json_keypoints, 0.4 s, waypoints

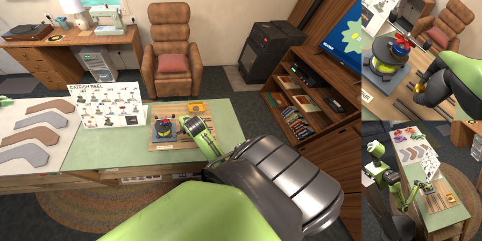R 408 -230 145, 1 0 -100, 96 -29 1, 11, tips 15 29 124, 15 64 125, 7 45 63, -10 42 56. Base. Head -31 56. Camera 111 -37 759, 48 -29 -83, -51 -86 0
{"arm": {"points": [407.5, -230.7, 265.3, 393.8, -225.9, 145.3, 423.0, -234.9, 145.4], "thumb": [15.4, 28.8, 124.2], "index": [15.3, 63.7, 125.2], "middle": [6.9, 45.0, 63.3], "ring": [-9.8, 42.3, 56.4]}, "base": [0.0, 0.0, 0.000], "head": [-0.539, 0.974]}

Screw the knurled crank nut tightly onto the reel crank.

{"arm": {"points": [448.2, -206.4, 340.1, 437.8, -204.1, 220.2, 457.3, -208.6, 220.1], "thumb": [16.2, 39.6, 121.6], "index": [16.9, 52.5, 122.2], "middle": [6.9, 45.1, 63.3], "ring": [-9.8, 42.4, 56.4]}, "base": [-0.1, 0.0, 0.000], "head": [-0.537, 0.973]}
